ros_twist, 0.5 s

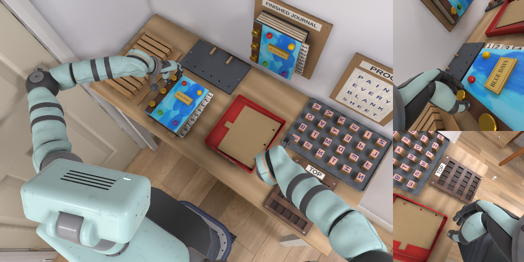R 394 -160 162, 29 64 -71, -28 -65 -71, 20, tips 13 23 104, 20 56 105, 5 56 105. L 547 275 61, -2 0 -100, -94 34 2, 26, tips 13 -20 104, 21 -58 105, 5 -59 105. Base. Camera 163 -223 1029, 24 29 -92, 54 -83 -12

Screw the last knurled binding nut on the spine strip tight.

right_twist: {linear: {x: 0.000, y: 0.000, z: 0.000}, angular: {x: 0.00, y: 0.00, z: 0.00}}
right_gripper: {position: 0.020}
right_thumb: {thumb_x: 0.000, thumb_y: 0.000, thumb_z: 0.000}
right_index: {index_x: 0.000, index_y: 0.000, index_z: 0.000}
right_middle: {middle_x: 0.000, middle_y: 0.000, middle_z: 0.000}
left_twist: {linear: {x: 0.002, y: -0.002, z: 0.000}, angular: {x: 0.00, y: -0.03, z: 1.98}}
left_gripper: {position: 0.018}
left_thumb: {thumb_x: -0.001, thumb_y: -0.008, thumb_z: 0.000}
left_index: {index_x: -0.002, index_y: 0.008, index_z: 0.000}
left_middle: {middle_x: 0.000, middle_y: 0.010, middle_z: 0.000}
cmd_vel: {linear: {x: 0.000, y: 0.000}, angular: {z: 0.000}}
